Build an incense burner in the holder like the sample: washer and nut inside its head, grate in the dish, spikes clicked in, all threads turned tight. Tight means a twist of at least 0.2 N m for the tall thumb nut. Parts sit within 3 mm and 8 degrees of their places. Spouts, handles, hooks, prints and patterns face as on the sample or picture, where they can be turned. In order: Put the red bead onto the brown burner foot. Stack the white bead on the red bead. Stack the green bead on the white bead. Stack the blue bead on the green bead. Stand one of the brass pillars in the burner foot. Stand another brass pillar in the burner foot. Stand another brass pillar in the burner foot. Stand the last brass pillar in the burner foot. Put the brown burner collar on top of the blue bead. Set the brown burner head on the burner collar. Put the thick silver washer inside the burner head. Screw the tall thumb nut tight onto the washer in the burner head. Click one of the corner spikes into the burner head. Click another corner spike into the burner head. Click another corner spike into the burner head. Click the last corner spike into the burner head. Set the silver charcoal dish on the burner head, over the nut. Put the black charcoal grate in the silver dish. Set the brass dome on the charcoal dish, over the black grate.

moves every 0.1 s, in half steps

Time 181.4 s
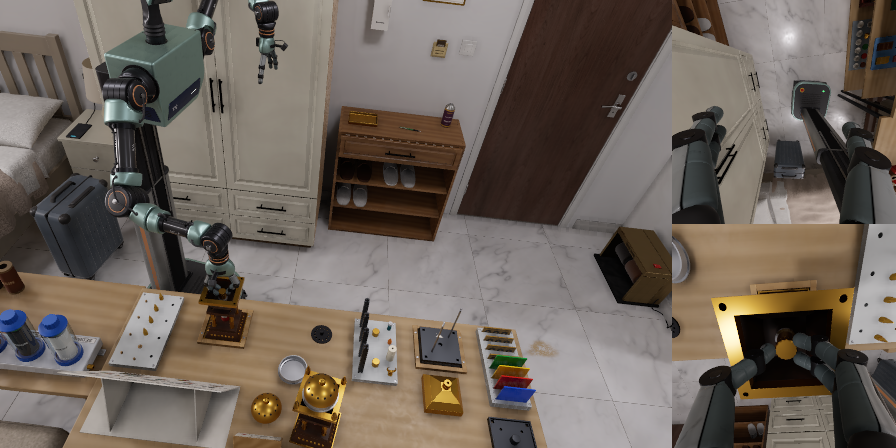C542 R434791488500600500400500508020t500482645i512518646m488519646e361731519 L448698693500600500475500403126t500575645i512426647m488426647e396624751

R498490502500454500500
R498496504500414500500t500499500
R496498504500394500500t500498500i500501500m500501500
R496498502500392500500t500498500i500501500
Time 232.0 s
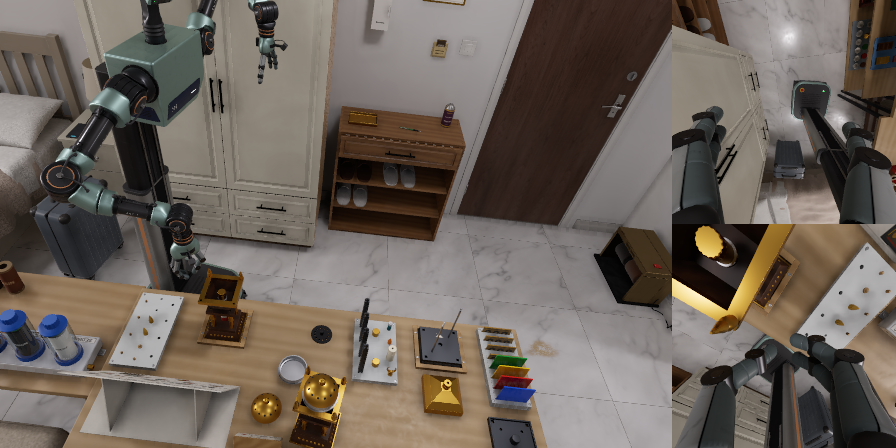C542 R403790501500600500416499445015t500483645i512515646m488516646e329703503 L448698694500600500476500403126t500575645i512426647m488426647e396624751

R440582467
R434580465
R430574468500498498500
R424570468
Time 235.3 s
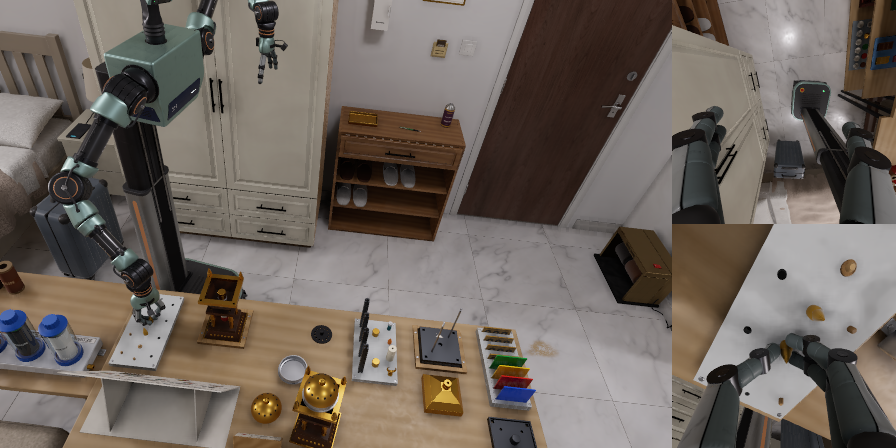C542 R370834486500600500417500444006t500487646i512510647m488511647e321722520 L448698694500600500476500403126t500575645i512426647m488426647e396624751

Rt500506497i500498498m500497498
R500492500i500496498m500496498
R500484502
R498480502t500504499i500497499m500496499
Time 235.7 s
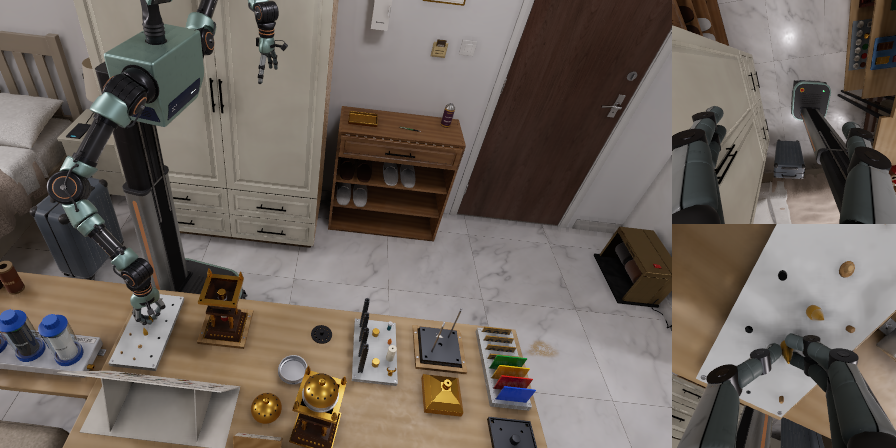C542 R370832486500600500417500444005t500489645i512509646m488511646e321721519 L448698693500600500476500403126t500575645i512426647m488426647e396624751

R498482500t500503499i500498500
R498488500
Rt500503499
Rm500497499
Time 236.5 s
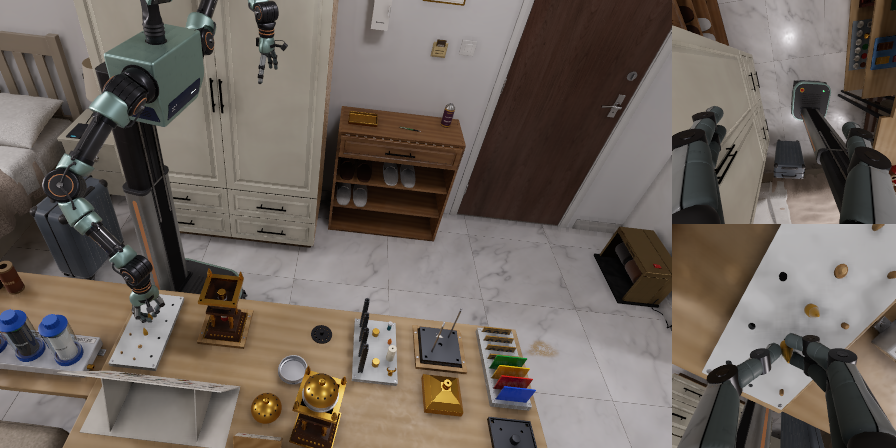C542 R370829486500600500418500443005t500488645i512509646m488511646e320718517 L448698694500600500476500403126t500575645i512426647m488426647e396624751

R528450497500496500500
R544436495500494500500
R560428493500494500500
R567426490500494500500
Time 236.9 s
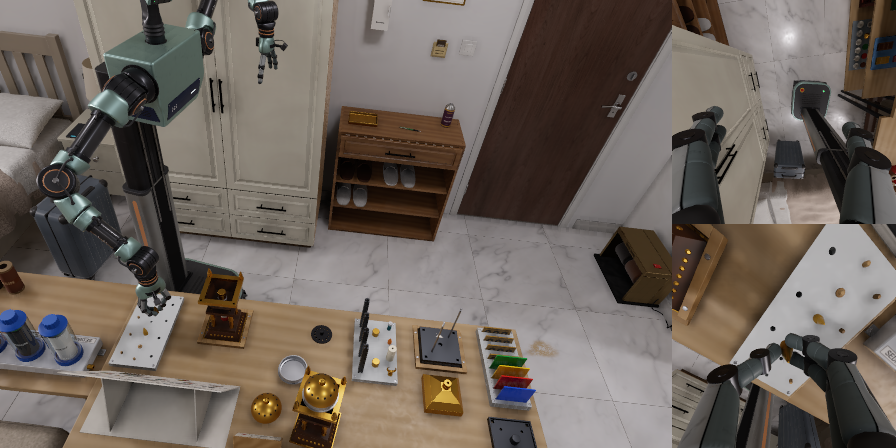C542 R379817485499600500420499440005t500489645i512509646m488511646e322709510 L448698693500600500476500403126t500575645i512426647m488426647e396624751

R569424490502494500500
R569424490502494500500
R565422489500492500500
R563418489500490500500
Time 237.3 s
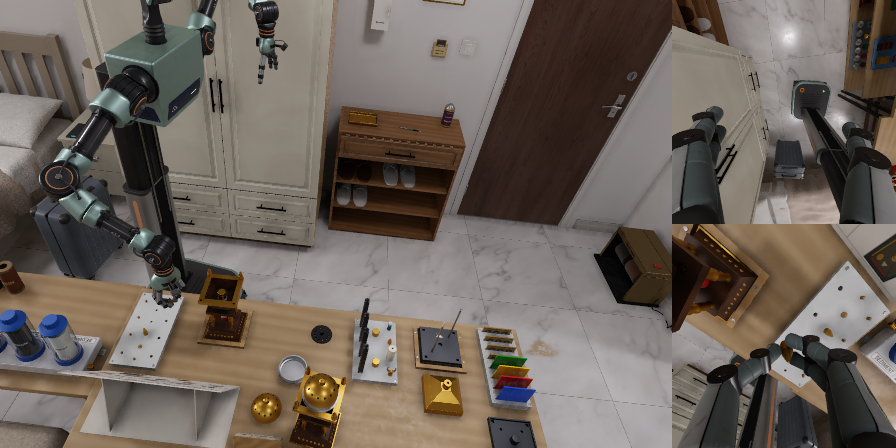C542 R394801482499600500423500437005t500488645i512509646m488511646e328703503 L448698693500600500476500403126t500575645i512426647m488426647e396624751

R561418489500488500500
R563422489500486498500
R565438491500488498500
R567456490500488500500
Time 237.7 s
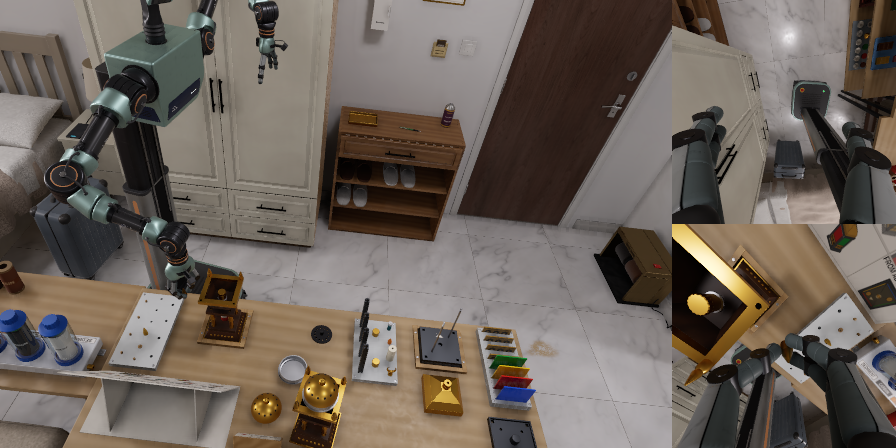C542 R408785480500600500429500430005t500489645i512509646m488511646e335703501 L448698693500600500476500403126t500575645i512426647m488426647e396624751

R558476495500490500500
R538490500500492500500
R516496500
hold
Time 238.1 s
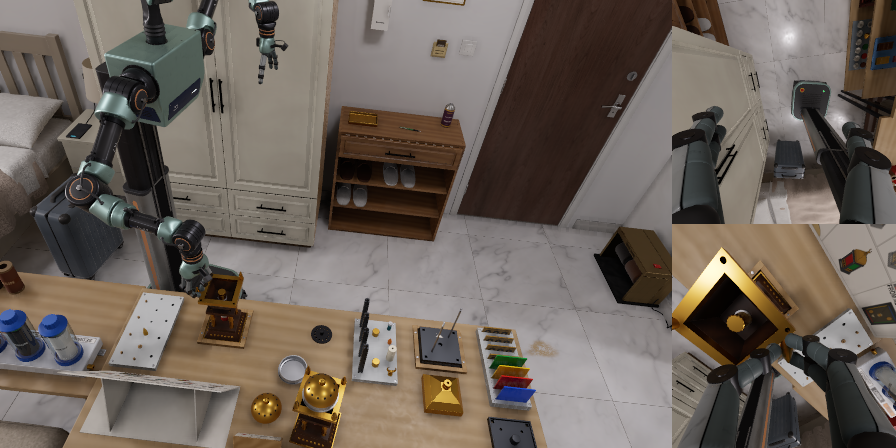C542 R418782479499600501433500426005t500488645i512509646m488511646e343714505 L448698693500600500476500403126t500575645i512426647m488426647e396624751

hold
R498498502
hold
hold
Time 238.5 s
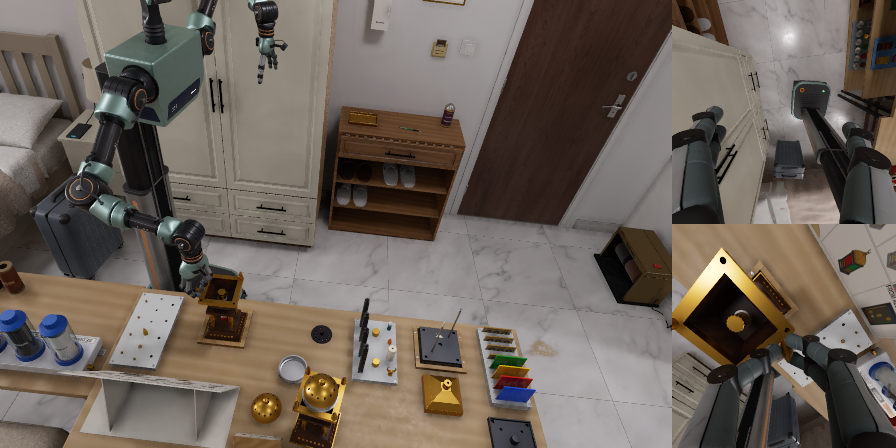C542 R417782479500600501433500426005t500488645i512509646m488511646e343714505 L448698693500600500475500403126t500575645i512426647m488426647e396624751

R505500493498500500500
R511502487496500500500
R509502489
R503504494498500500500
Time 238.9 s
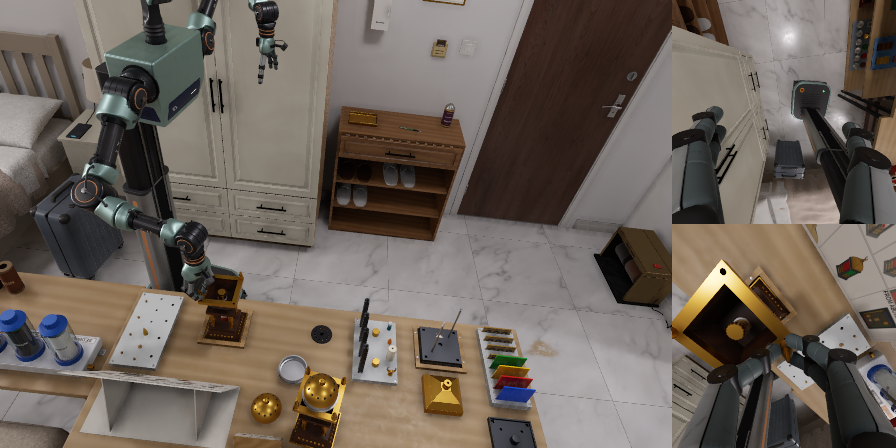C542 R419782477499600499433499426005t500488645i512509646m488511646e346717506 L448698693500600500476500403126t500575645i512426647m488426647e396624751

R500504498
R498504500
R498506502
R498508502
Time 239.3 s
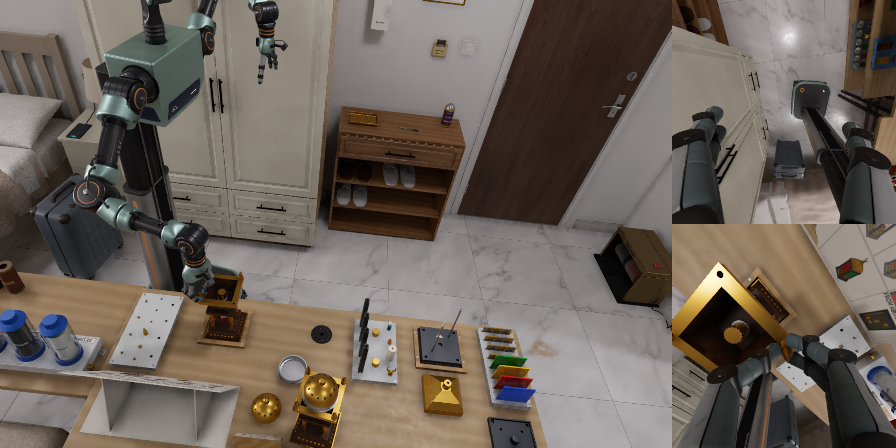C542 R420784476499600499433498426005t500488645i512509646m488511646e347718507 L448698693500600500476500403126t500575645i512426647m488426647e396624751

hold
hold
hold
R498504500
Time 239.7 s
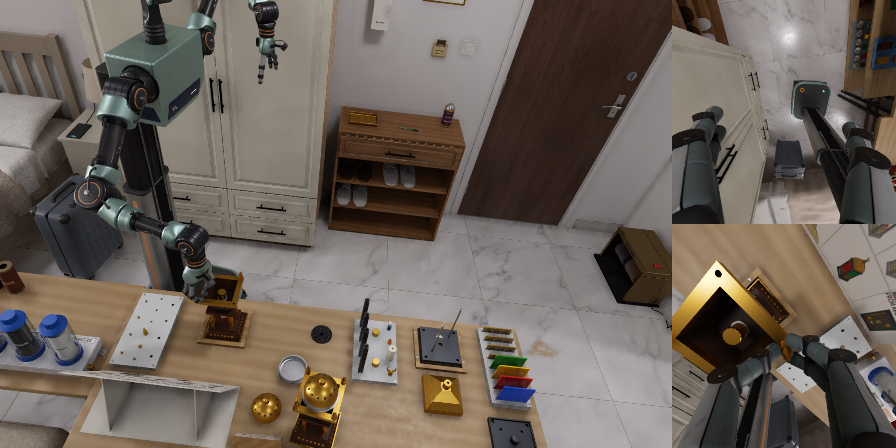C542 R420785476499600499433498426005t500488645i512509646m488511646e347718508 L448698693500600500476500403126t500575645i512426647m488426647e396624751

R496510500t500508497i500494497m500493497
R498512502t500515494i500489495m500487495
R498514502t500521489i500484492m500482492
R496518500t500523487i500483491m500480490
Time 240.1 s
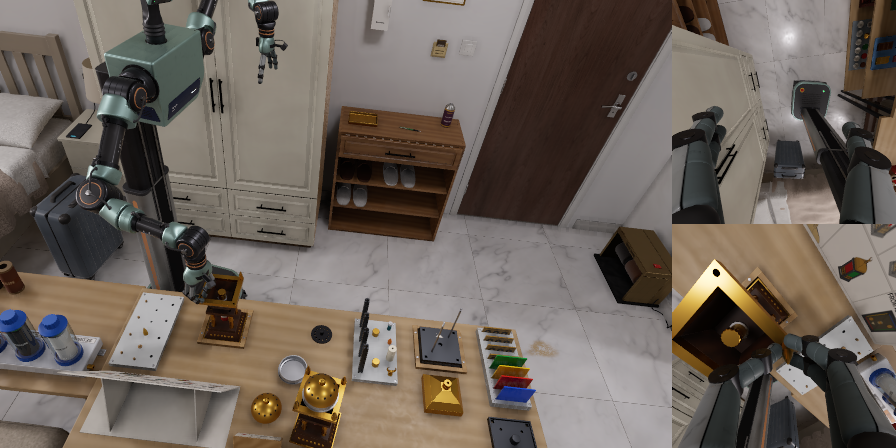C542 R420786476499600498433498426002t500491645i512508645m488510646e348720508 L448698694500600500476500403126t500575645i512426647m488426647e396624751

R496522498t500525485i500481490m500478489
R496526498t500525485i500480490
R496528498t500525485
R496526496i500486493
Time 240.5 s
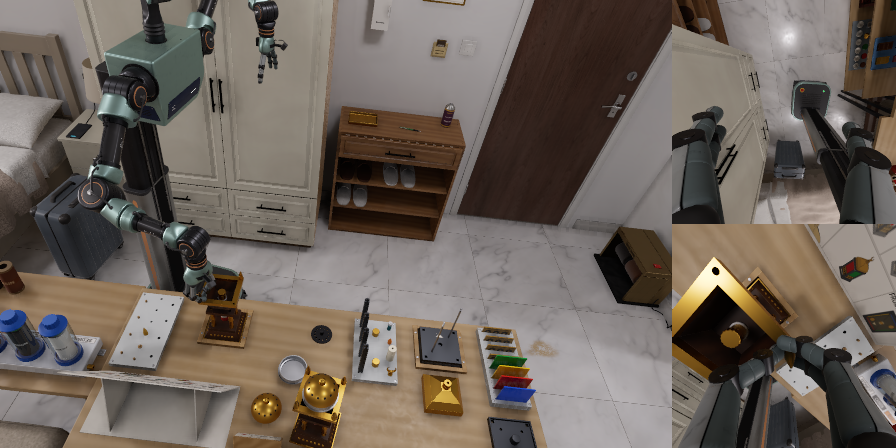C542 R420787477500600498433498425000t500493642i512499641m488511645e348721509 L448699695500600500476500403126t500575645i512426647m488426647e396624751

Ri500490495
R495516494
R495508494
R495502494
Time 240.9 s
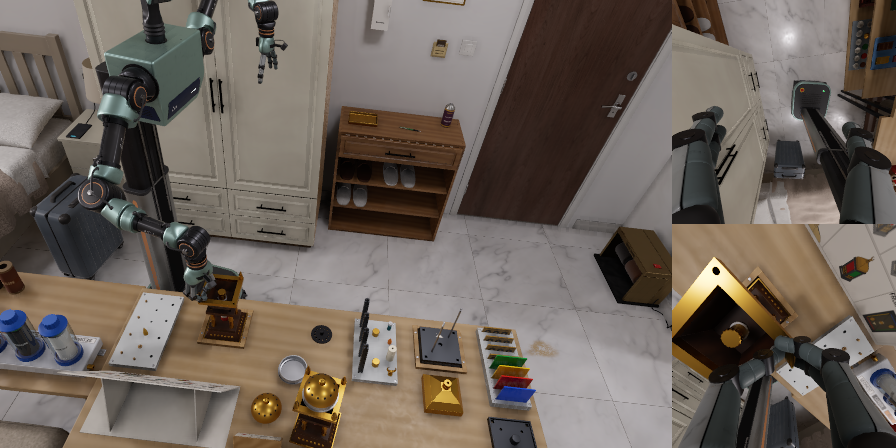C542 R420787477499600498433498426000t500493642i512498641m488511646e348720509 L448699694500600500476500403126t500575645i512426647m488426647e396624751

R494494497
hold
hold
hold
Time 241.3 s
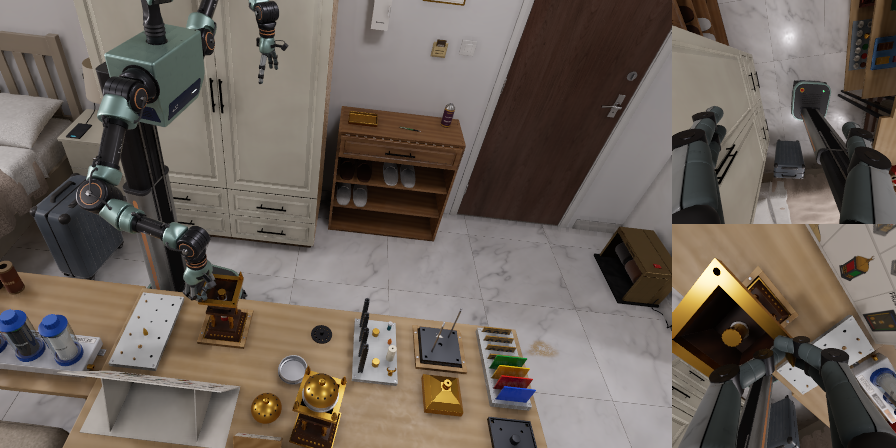C542 R420786477499600499433499426000t500494643i512498641m488511646e347719508 L448698694500600500476500403126t500575645i512426647m488426647e396624751

hold
R496504496
R496508496
R496514496
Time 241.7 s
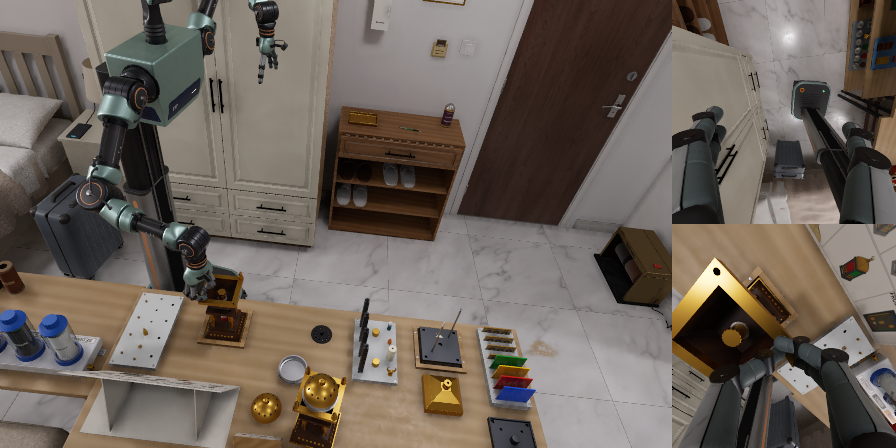C542 R420787477499600499433499426000t500494643i512498641m488511646e348720509 L448698694500600500476500403126t500575645i512426647m488426647e396624751

R496518496
R496522496
R496528496
R494532497
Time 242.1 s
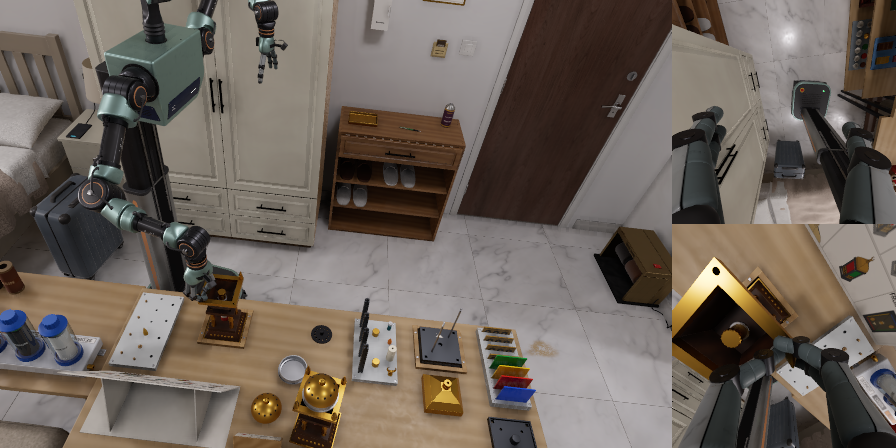C542 R420787477499600498433498426000t500494642i512497641m488511646e349721509 L448698695500600500475500403126t500575645i512426647m488426647e396624751

R493536495
hold
R493536495
hold
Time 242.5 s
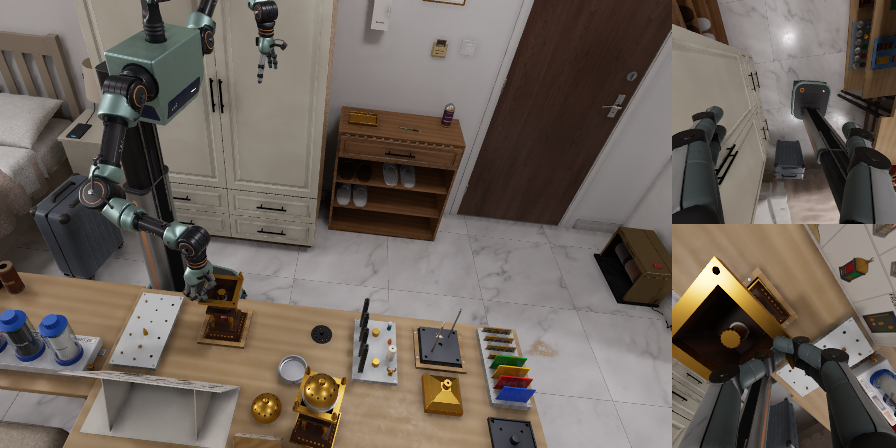C542 R420787477499600497433497425000t500494642i512497641m488511645e349721510 L447699695500600500476500403126t500575645i512426647m488426647e396623751

hold
R495542494
R495546494
R493548495
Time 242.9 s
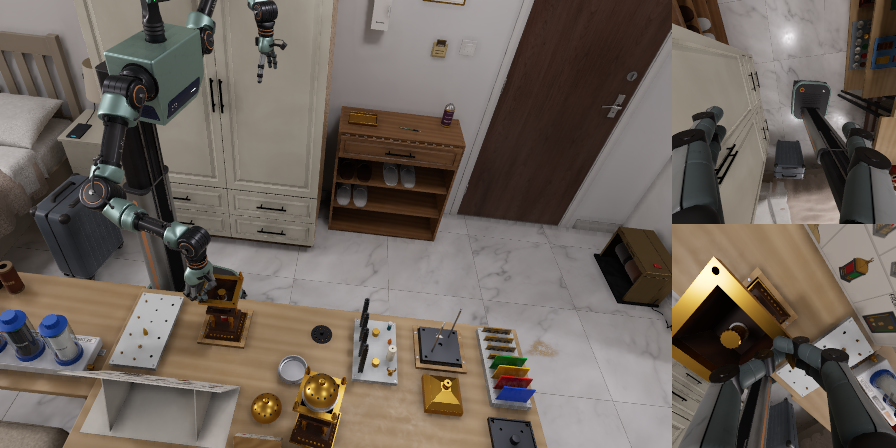C542 R420788477499600497434497425000t500494642i512497640m488512645e349722510 L447699695500600500476500403126t500575645i512426647m488426647e396623751

hold
hold
R493552495
R493556495
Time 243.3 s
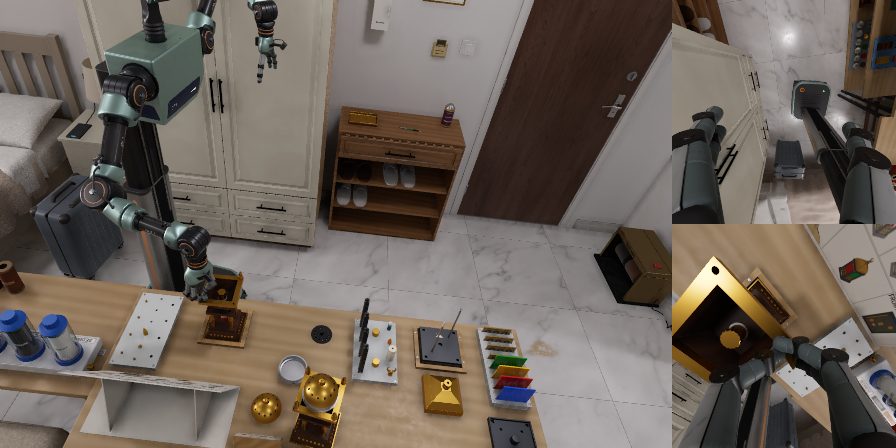C542 R420788477499600497434497425000t500494642i512497640m488512644e349722510 L447699696500600500476500403126t500575645i512426647m488426647e396623751

R493558495
hold
hold
hold
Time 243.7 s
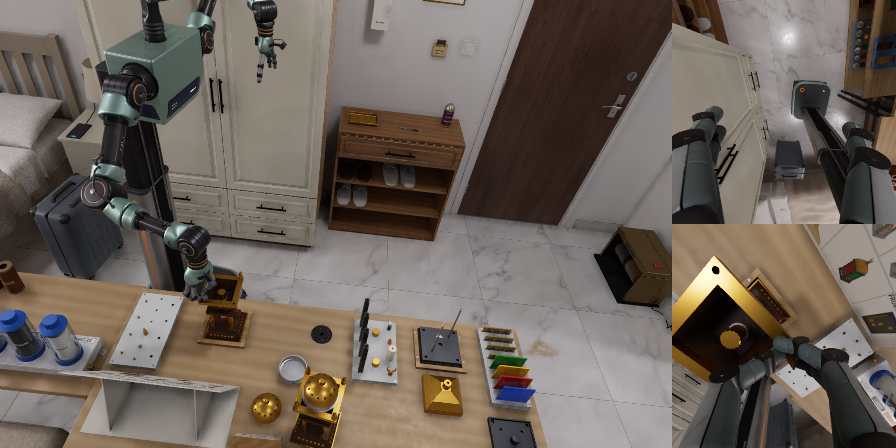C542 R420788477499600496434497425000t500495642i512497640m488512644e350722510 L447699696500600500476500403126t500575645i512426647m488426647e396623751

R493548495
R493540495
R493532495
R493524495
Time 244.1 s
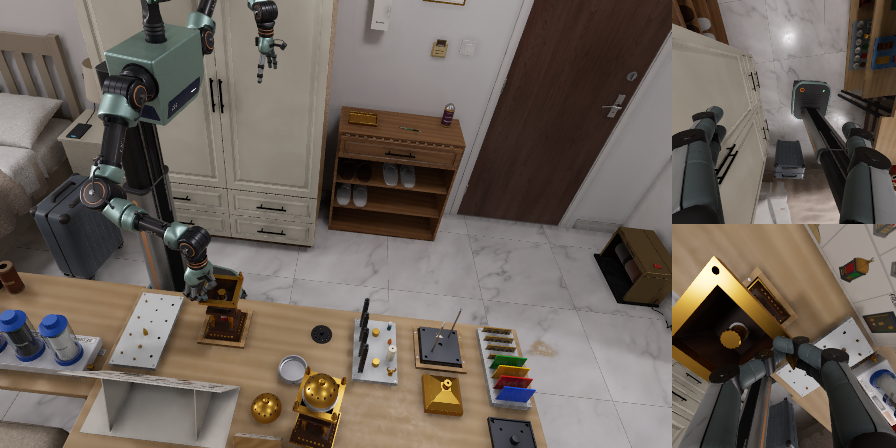C542 R420788477499600497434497425000t500495642i512497640m488512644e349721510 L447699695500600500476500403126t500575645i512426647m488426647e396623751

R493516495
R493508495
R493500495
R494494497
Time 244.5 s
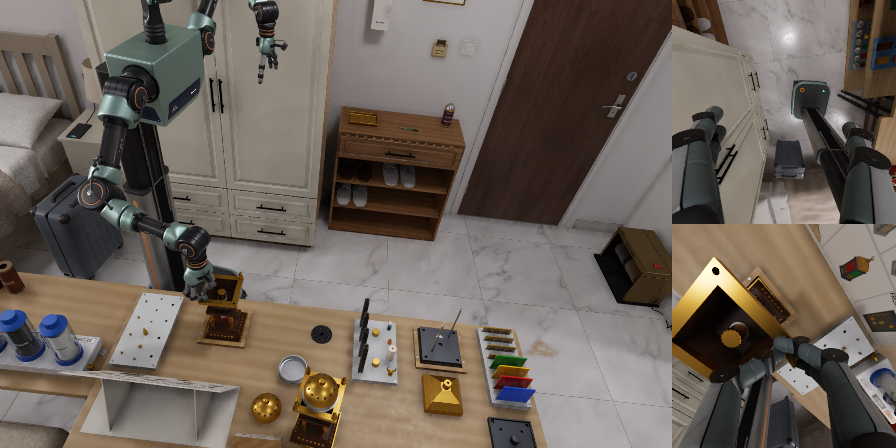C542 R420787477499600498433498426000t500494642i512497641m488512645e348720509 L448698694500600500476500403126t500575645i512426647m488426647e396624751

hold
hold
hold
R496498496
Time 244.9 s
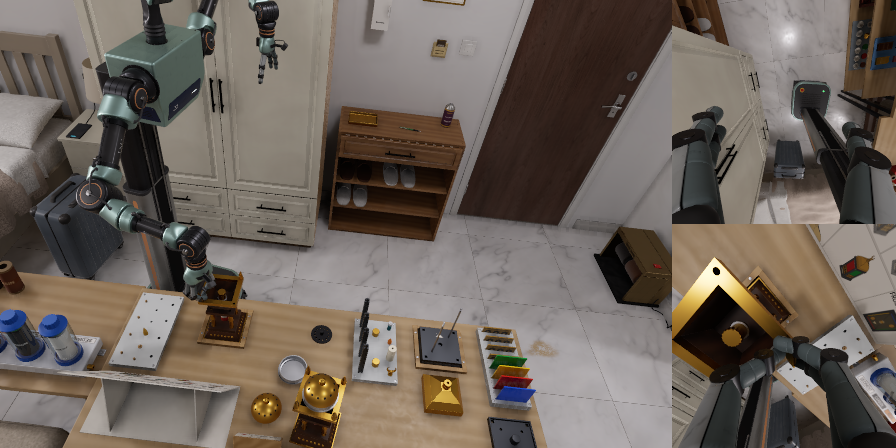C542 R420787477499600499433499426000t500494643i512497641m488511646e347720508 L448698694500600500476500403126t500575645i512426647m488426647e396624751

R498498500500500500500
hold
hold
hold
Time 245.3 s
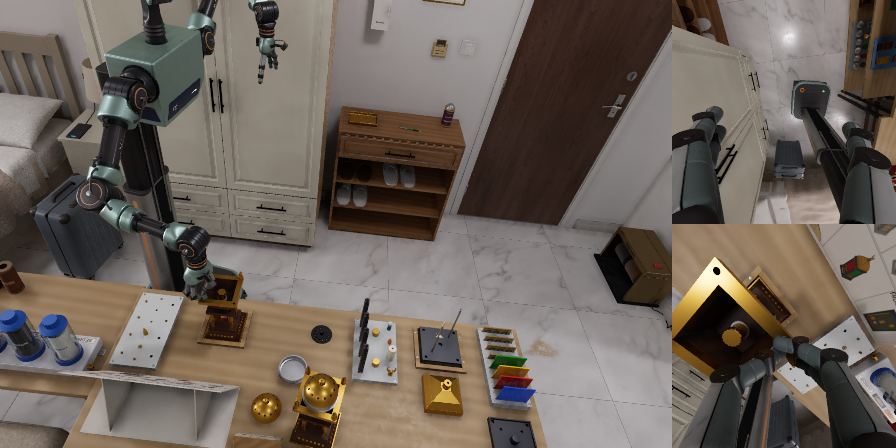C542 R420787477499600499433499426000t500494643i512497641m488512646e348720509 L448698693500600500475500403126t500575645i512426647m488426647e396624751

R498498500
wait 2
Rt500522486i500492495
hold
Rt500518489i500496497m500479491
R496498496t500505496i500507501m500490496
Rt500491502i500518505m500501500
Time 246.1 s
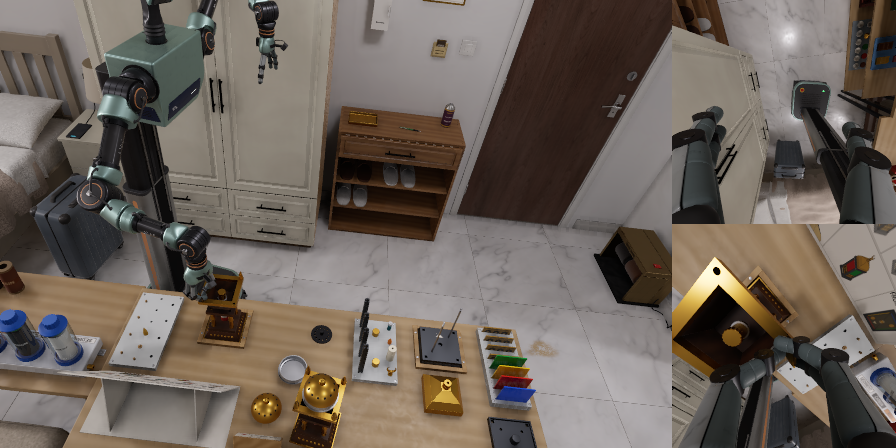C542 R420787477499600499433499426000t500494643i512498641m488512646e348720509 L448698694500600500476500403126t500575645i512426647m488426647e396624751

R496498496t500486503i500521506m500505500
Ri500524507m500505500
Ri500525507m500503500
R492500497498500500500t500498500i500524506
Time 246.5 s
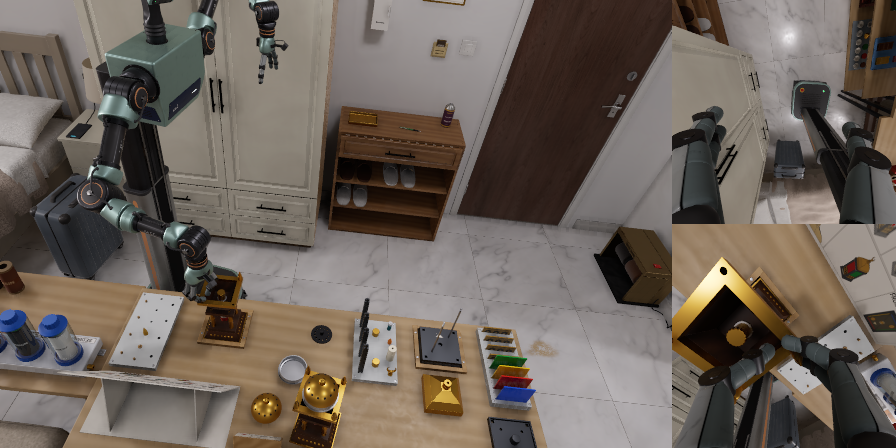C542 R421786477499600499433499425016t500481645i512506643m488520647e348720508 L448698694500600500476500403126t500575645i512426647m488426647e396624751

Ri500524506
Rt500501500i500524506m500496499
Ri500524506m500494498
Rt500501500i500525506m500492498
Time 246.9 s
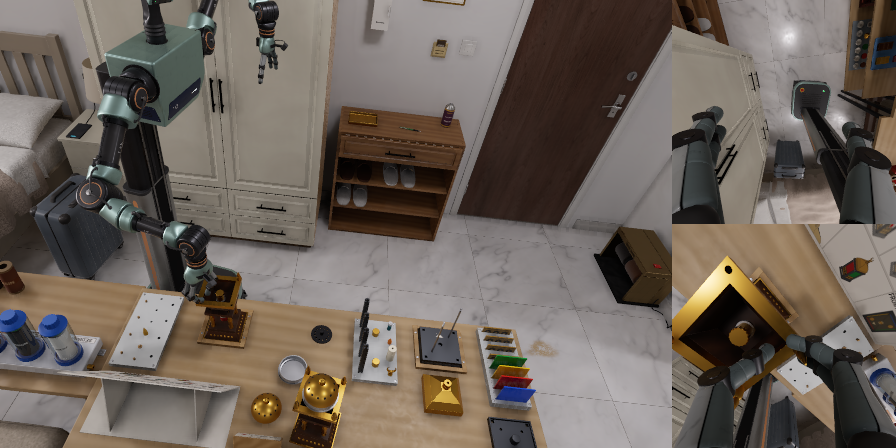C542 R420786477500600498433498425019t500481645i512511644m488522648e347719508 L448698694500600500476500403126t500575645i512426647m488426647e396624752

Ri500524506m500491498
R494500497t500501500i500524505
Ri500525505m500489497
R492500497i500525505m500488497
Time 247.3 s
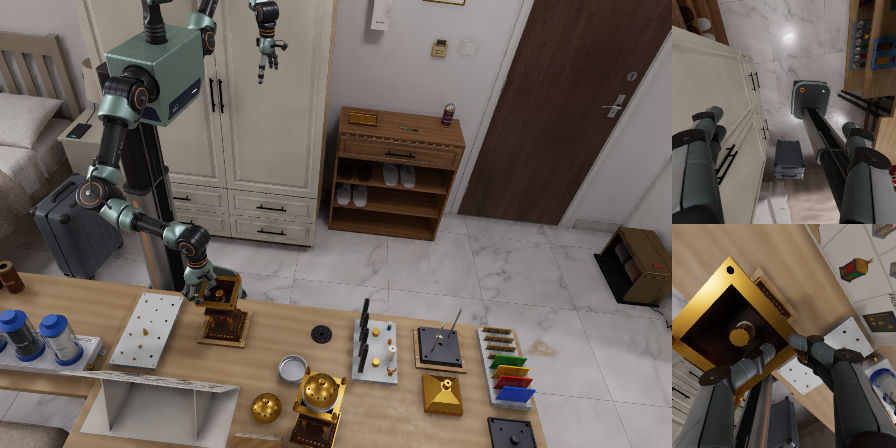C542 R421786477500600498433498425019t500482645i512513645m488522648e347719508 L448698694500600500476500403126t500575645i512426647m488426647e396624751

Ri500526505m500487496
Ri500527505m500486496
Rm500485495
Ri500528505m500484495
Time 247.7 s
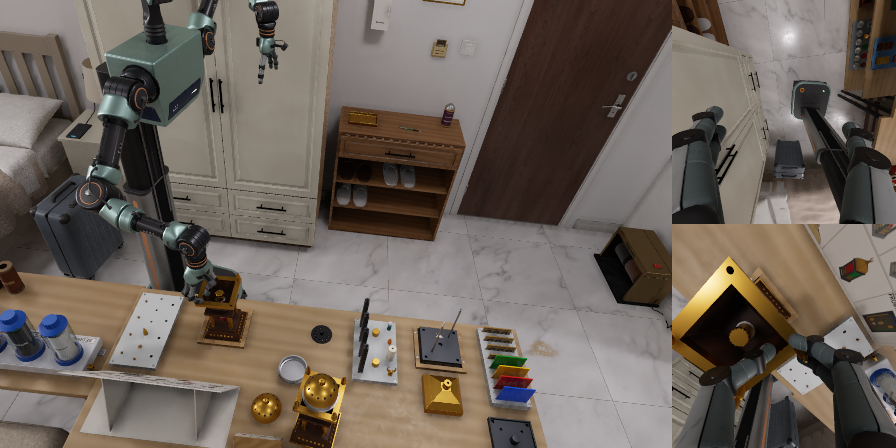C542 R420786477500600498433499425019t500482645i512513646m488522648e347719508 L448698694500600500476500403126t500575645i512426647m488426647e396624751

R496500498i500529505m500483495
R498500502m500482494
R501500506i500530505m500481494
R501500506i500531505m500480493
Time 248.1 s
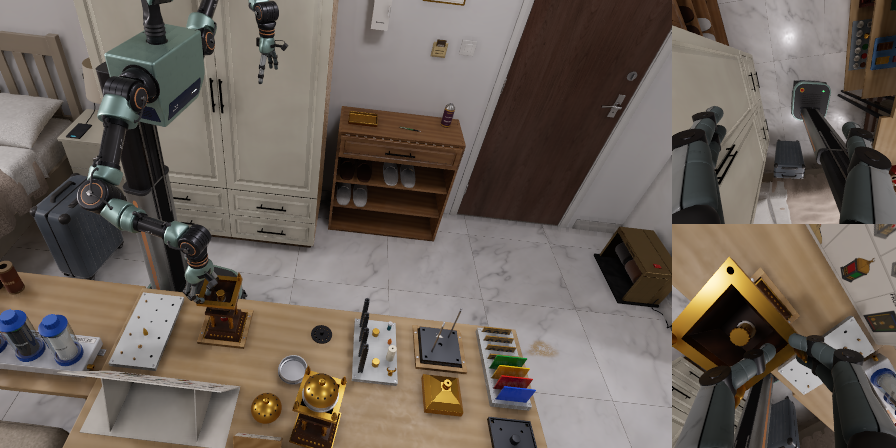C542 R421786478500600498433498425018t500482645i512513646m488521648e348720509 L448698694500600500476500403126t500575645i512426647m488426647e396624752

R498500504m500480493
R498500502i500532505m500480492
R498500502i500533505
R500500502m500479491
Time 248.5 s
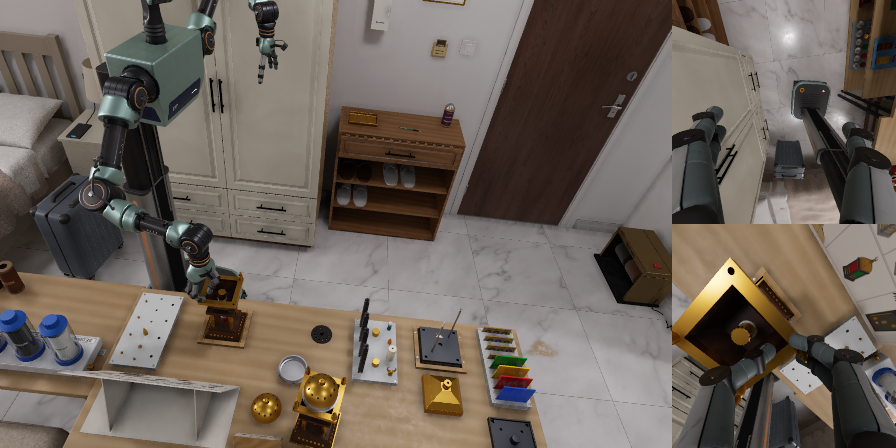C542 R422786479499600498433498426018t500482645i512514646m488521648e349721509 L448698694500600500475500403126t500575645i512426647m488426647e396624751

R500500504i500534504m500478490
R503500506m500477490
Ri500534504m500475489
hold
